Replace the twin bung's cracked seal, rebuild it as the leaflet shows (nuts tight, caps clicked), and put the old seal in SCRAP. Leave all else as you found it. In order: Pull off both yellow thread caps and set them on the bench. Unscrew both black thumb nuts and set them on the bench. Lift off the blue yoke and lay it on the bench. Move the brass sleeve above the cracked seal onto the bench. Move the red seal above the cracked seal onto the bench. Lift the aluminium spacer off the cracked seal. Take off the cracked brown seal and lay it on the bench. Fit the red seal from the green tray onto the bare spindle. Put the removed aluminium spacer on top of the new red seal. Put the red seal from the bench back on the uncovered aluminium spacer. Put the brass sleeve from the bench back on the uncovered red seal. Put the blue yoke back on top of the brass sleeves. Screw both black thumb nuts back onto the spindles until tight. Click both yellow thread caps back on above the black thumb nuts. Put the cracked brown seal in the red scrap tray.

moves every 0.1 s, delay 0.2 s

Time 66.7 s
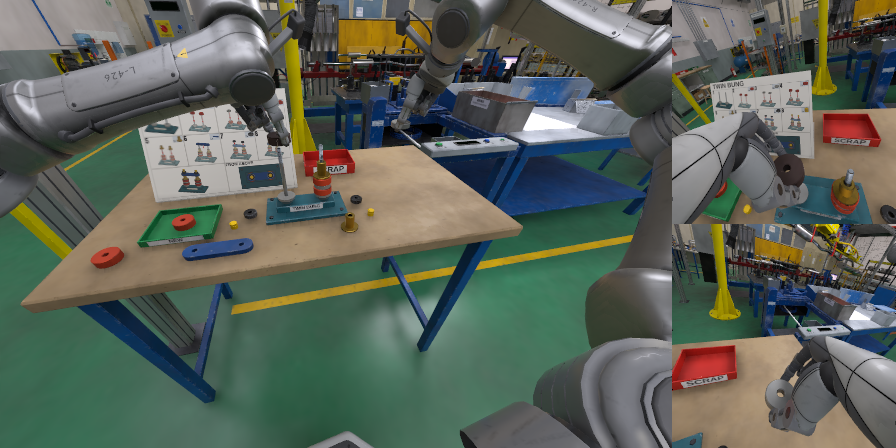C539 R544537398467593518546500589025t514521634i517576635m507548567r489547560e619518322 L473539374528592526567501426027t513481634i517423636m507452568r489453560e402524302

Rt497520496 L516543477499495500500t501480496e507506506
Rt497520496 L517544479499495500500t501480496e510513510
Rt497520496 L517543480499495500500t500480496e513504508
Rt497520496 L517543479499495500500t500480496e516505509
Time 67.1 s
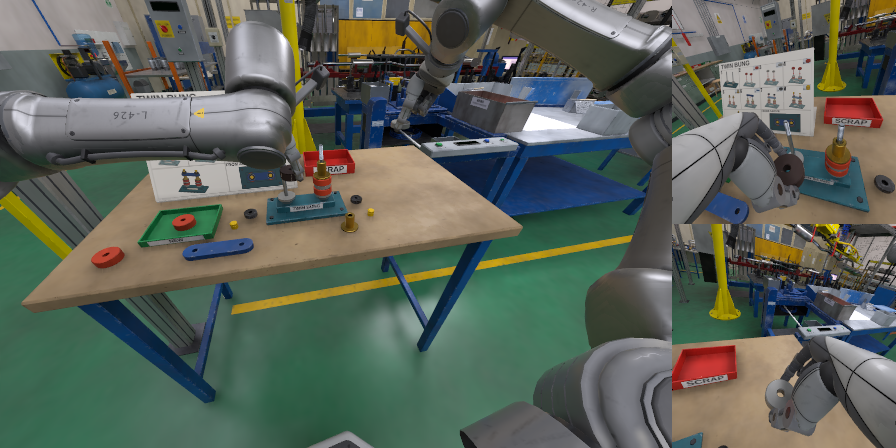C539 R544537399467593517546500589025t514521634i517576635m507548567r489547560e619518322 L481557362525592528574500432027t513481634i517423636m507451568r489453560e403522302

Rt497520495 L515542481500495500500t500480496e516515512
Rt497520495 L512542485500496500500t500480496e514523513
Rt497520496 L508538489499497500500t500480496e509522510
Rt497520496 L503532494t500480496
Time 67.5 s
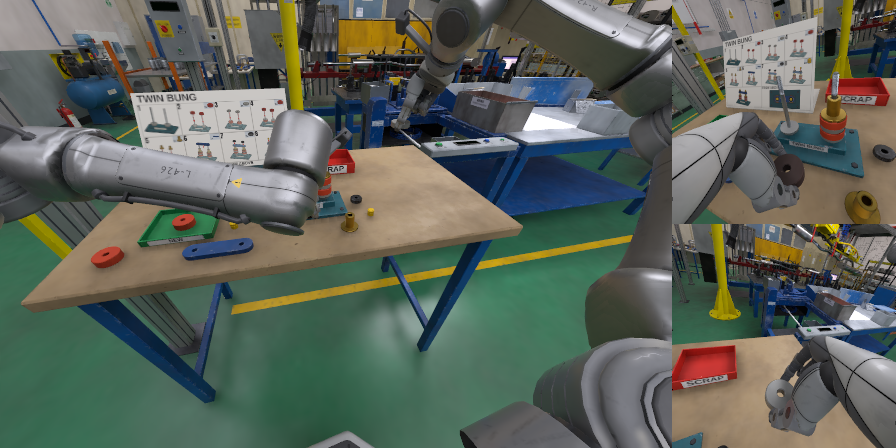C539 R544537399467593518546500589025t514521634i517576635m507548567r489547560e619518322 L487574355524592530578501437027t513481634i517423636m507451568r489453560e408524305

Rt497520496 L500523498t500480496
Rt497520496 L499515498t500480496
Rt497520496 L499508498t500480496
Rt497520496 Lt500480496
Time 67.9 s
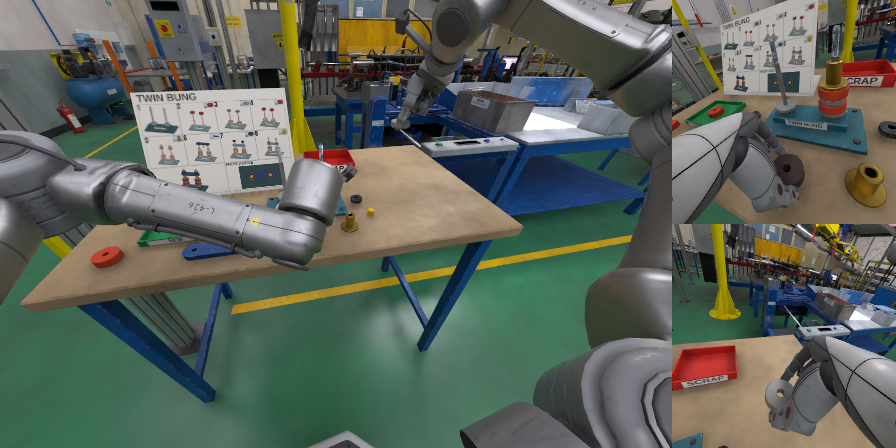C539 R544537399467593518546500589025t514521634i517576635m507548567r489547560e619518322 L489587353523593530579500439027t513481634i517423636m507451568r489453560e411532308

Rt497520496 Lt500480496
Rt497520496 Lt500480496
Rt497520496 Lt500480496
Rt497520496 Lt500490499i501511498
Rt497520496 L500498499t500499500i500500501
Rt497520496 Lt500501500i500499500
Rt497520496
